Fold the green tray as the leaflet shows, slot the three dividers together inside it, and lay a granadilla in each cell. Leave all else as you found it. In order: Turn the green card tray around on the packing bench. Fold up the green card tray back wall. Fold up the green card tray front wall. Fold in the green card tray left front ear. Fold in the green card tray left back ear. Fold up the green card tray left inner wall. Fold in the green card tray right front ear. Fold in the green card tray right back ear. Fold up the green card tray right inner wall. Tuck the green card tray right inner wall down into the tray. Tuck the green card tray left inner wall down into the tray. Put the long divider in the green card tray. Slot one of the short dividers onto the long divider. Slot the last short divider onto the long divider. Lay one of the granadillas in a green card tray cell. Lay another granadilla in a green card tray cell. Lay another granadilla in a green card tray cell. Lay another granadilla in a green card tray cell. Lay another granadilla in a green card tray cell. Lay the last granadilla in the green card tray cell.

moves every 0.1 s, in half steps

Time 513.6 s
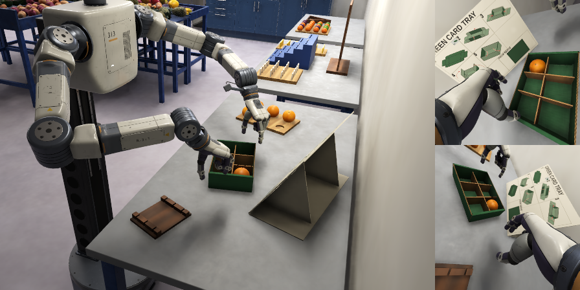C530 R503657482500600500585500553060t515509624i523584625m506584625r490541566l478539560e407610439 L540663558491599493440501580053t515500624i515407625m507457574r490459563l478461558e498605654

L534504621504500496500r500500502
L534504623r500500502
L534506621504500498500l500500501
L534508621504500496500r500501501
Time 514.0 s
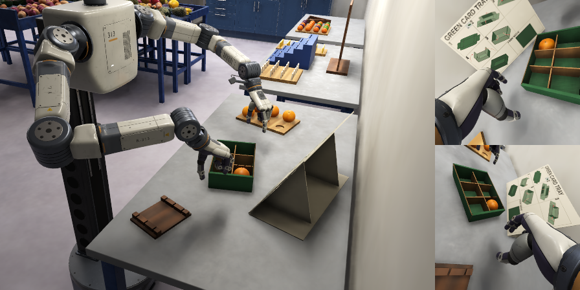C530 R503657482500600500585500553060t515509624i523584625m506584625r490541566l478539560e407610439 L547664582493600494440500580053t515500624i515407625m507457574r490459565l479461560e491599669

L534512621504500496500
L532514621504500496500
L532516619504500498500
L532514619504500496500
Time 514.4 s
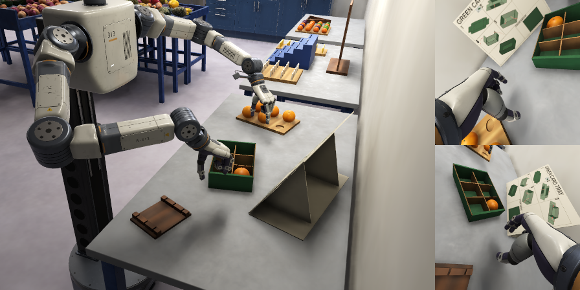C530 R503657482500600500585500553060t515509624i523584625m506584625r490541566l478539560e407610439 L553667606496600496440500580053t515500624i515407625m507457574r490460566l479461560e483596678

L534516621504500496500e475484529
L534516621504500496500
L534516617504500496500
L529514611
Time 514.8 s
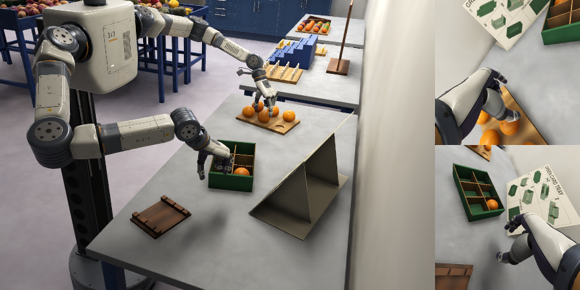C530 R503657482500600500585500553060t515509624i523584625m506584625r490541566l478539560e407610439 L560670630499600498440501580053t515500624i515407625m507457574r490460566l479461560e479594683

L525512596504500498500
L521508574
L514508551502500498500
L509504525
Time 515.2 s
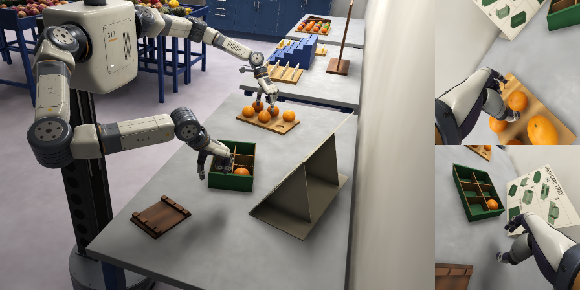C530 R503657482500600500585500553060t515509624i523584625m506584625r490541566l478539560e407610439 L563672644500600499440501580053t515500624i515407625m507457574r490460566l479461560e477595684

L503502510
hold
hold
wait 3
L500524500t500494500i500505500
